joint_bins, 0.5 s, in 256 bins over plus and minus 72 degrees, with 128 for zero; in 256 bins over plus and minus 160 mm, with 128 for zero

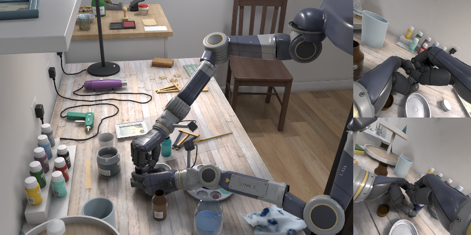R joints 23 79 -111 65 50 -3 52, 650 20 57, 24 41 -88, 76 48 44, 0, tips 35 65 102, 21 42 64, 6 42 61, -10 39 57, -22 37 54. L joints 26 37 -71 69 -11 -18 122, 654 -3 35, 43 -81 -41, -89 -46 -2, 30, tips 15 -24 125, 23 -68 126, 7 -68 125, -10 -43 56, -22 -41 51. Torso joints 499. Camera 694 847 768, -14 -84 -53, -99 16 2

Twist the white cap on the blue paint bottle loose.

131 122 140 133 117 116 128 0 128 128 128 128 128 128 128 127 129 128 128 128 128 128 128 128 127 128 129 127 128 128 39 128 128 128 128 128 128 128 128 128 128 128 128 128 128 128 129
